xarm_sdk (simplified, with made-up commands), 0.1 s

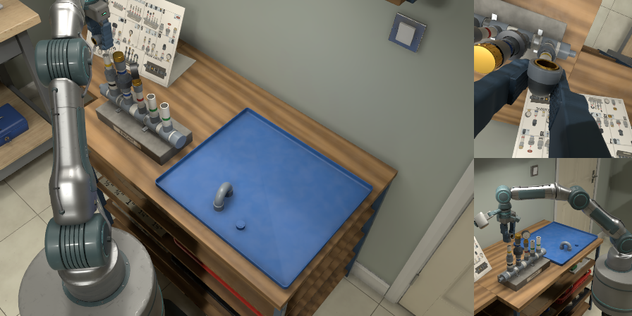R 503 490 304, -1 -1 -100, 0 100 -1, 27. Base. Camera -138 -607 1209, 48 40 -78, 65 -76 1
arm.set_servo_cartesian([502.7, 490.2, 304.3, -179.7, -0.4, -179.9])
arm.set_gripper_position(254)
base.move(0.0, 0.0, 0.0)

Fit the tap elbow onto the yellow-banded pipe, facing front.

arm.set_servo_cartesian([502.5, 491.4, 289.9, -180.0, -0.2, -180.1])
arm.set_gripper_position(0)
